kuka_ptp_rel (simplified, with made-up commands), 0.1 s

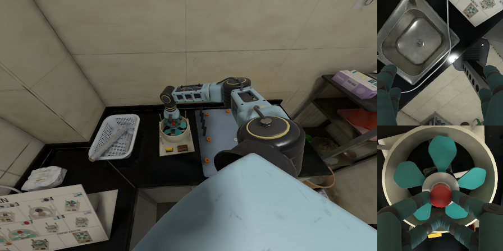R joints 62 57 -82 80 78 -72 164, 500 -359 106, -1 0 -100, -78 -63 0, 22, tips 18 -18 130, 19 20 131, -19 6 126, -19 -5 126. L joints 91 114 -54 136 -62 116 -62, 231 392 441, 0 0 -100, 0 -100 0, 112, tips 19 66 131, 19 -66 131, -19 -66 131, -19 66 131. Torso joints 781. Base. Head -48 51. Camera 104 -56 710, 42 -46 -78, -74 -67 0

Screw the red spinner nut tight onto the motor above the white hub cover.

R: GRIP(11.1)
R: SET_thumb({thumb_x -1.0, thumb_y -13.0, thumb_z 5.0})
R: SET_index({index_x 0.0, index_y 22.0, index_z 9.0})
R: SET_middle({middle_x 0.0, middle_y 10.0, middle_z 6.0})
R: SET_ring({ring_x 0.0, ring_y -11.0, ring_z 5.0})
